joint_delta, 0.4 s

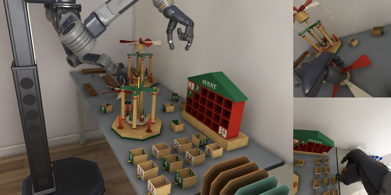R joints 89 84 -49 76 65 -91 7, 403 -623 443, 0 0 -100, 86 -50 0, 22, tips 15 21 124, 15 73 126, 7 43 74, -10 40 66, -21 39 59. L joints 19 21 -83 91 -23 -91 100, 437 20 79, 19 -9 -98, -83 -55 -11, 16, tips 15 -32 124, 23 -62 126, 7 -63 127, -10 -40 66, -22 -39 59. Torso joints 648. Base. Camera -63 -1313 568, 41 83 -37, 90 -43 4

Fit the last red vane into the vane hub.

R500499500501499501500501t500500500i501500499m500500500r500500500l500500500 L494519502529518468491501t500499500m499500499r500500500l500500500 B500500500
